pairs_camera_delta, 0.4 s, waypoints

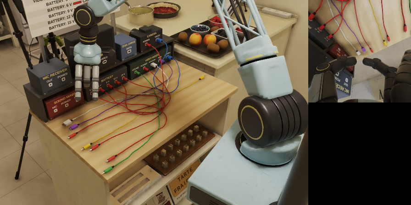R -269 -75 1202, -15 84 53, 19 55 -82, 15, tips 0 -20 158, 30 124 158, 0 18 160, -30 125 157. Camera 832, 0 -81 -59

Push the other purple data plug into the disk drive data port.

position x=-31 y=+79 z=+2 rotation rx=-2.7 ry=-20.7 rz=-16.1 grip=+1 thumb thumb_x=+0 thumb_y=+0 thumb_z=+0 index index_x=+0 index_y=+1 index_z=-1 middle middle_x=+0 middle_y=-1 middle_z=+0 ring ring_x=+0 ring_y=+0 ring_z=+0
